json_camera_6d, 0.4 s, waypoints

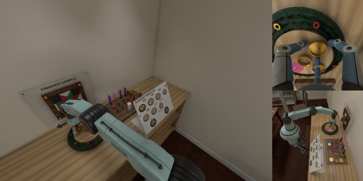R -452 298 814, -1 80 61, -23 -59 77, 67, tips 0 -40 147, 35 20 147, -38 22 147. Base. Camera 782, 0 -80 -60
{"arm": {"position": [-0.452, 0.298, 0.814], "rotation": [-0.974, 0.128, -0.186, -0.226, -0.591, 0.774], "gripper": 0.067, "thumb": [0.000, -0.040, 0.147], "index": [0.035, 0.020, 0.147], "middle": [-0.038, 0.022, 0.147]}, "base": [0.000, 0.000, 0.000]}

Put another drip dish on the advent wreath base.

{"arm": {"position": [-0.440, 0.214, 0.769], "rotation": [-0.972, 0.092, -0.214, -0.225, -0.615, 0.756], "gripper": 0.066, "thumb": [0.000, -0.041, 0.147], "index": [0.035, 0.020, 0.147], "middle": [-0.035, 0.020, 0.147]}, "base": [0.000, 0.000, 0.000]}
